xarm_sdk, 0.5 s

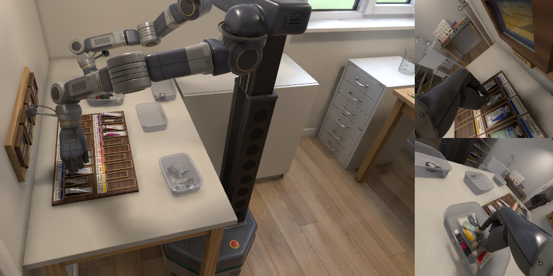R 439 -310 21, -7 14 -99, -42 89 16, 7, tips 15 31 124, 15 63 126, 6 43 75, -10 40 66, -22 39 60. L 567 162 70, 0 0 -100, -1 -100 0, 0, tips 14 -39 125, 18 -50 125, 7 -43 73, -10 -41 65, -21 -39 59. Base. Camera 451 947 804, -30 -72 -63, -95 31 9
right.set_servo_cartesian([438.9, -309.6, 21.3, 170.9, -0.2, -154.9])
right.set_gripper_position(66)
right.move_thumb(14.8, 30.7, 124.1)
right.move_index(15.5, 63.0, 125.8)
right.move_middle(6.3, 43.4, 74.6)
right.move_ring(-9.7, 40.2, 65.7)
right.move_little(-21.6, 39.3, 59.6)
left.set_servo_cartesian([567.1, 162.5, 69.8, 179.9, -0.3, -0.6])
left.set_gripper_position(0)
left.move_thumb(14.3, -38.6, 124.7)
left.move_index(17.9, -50.0, 125.2)
left.move_middle(6.5, -43.3, 72.8)
left.move_ring(-9.8, -40.5, 65.0)
left.move_little(-21.0, -38.7, 58.6)
base.move(0.0, 0.0, 0.0)

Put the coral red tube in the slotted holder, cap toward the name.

right.set_servo_cartesian([439.1, -309.9, 21.4, 171.0, -0.2, -155.0])
right.set_gripper_position(0)
right.move_thumb(14.8, 39.5, 123.9)
right.move_index(16.3, 52.8, 125.3)
right.move_middle(6.3, 43.4, 74.2)
right.move_ring(-9.6, 40.4, 65.1)
right.move_little(-21.1, 39.4, 59.0)
left.set_servo_cartesian([567.2, 162.5, 69.7, 179.9, -0.2, -0.6])
left.set_gripper_position(4)
left.move_thumb(14.4, -42.6, 123.8)
left.move_index(17.0, -51.6, 125.3)
left.move_middle(6.5, -43.2, 72.7)
left.move_ring(-10.0, -40.7, 65.4)
left.move_little(-20.6, -38.7, 58.6)
